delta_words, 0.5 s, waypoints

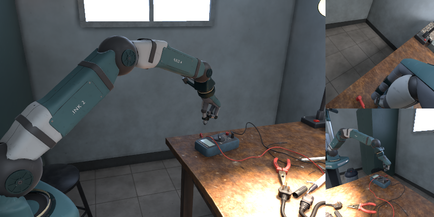R 174 400 938, -25 97 3, 86 20 47, 0, tips 8 45 122, 17 48 124, 6 44 74. Camera 485, 0 35 94, 100 0 0

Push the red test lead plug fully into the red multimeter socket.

R left 4 down 17 away 6 tipaway 1 cw 1 tipright 1 open 14t505478502i499522502m500500500
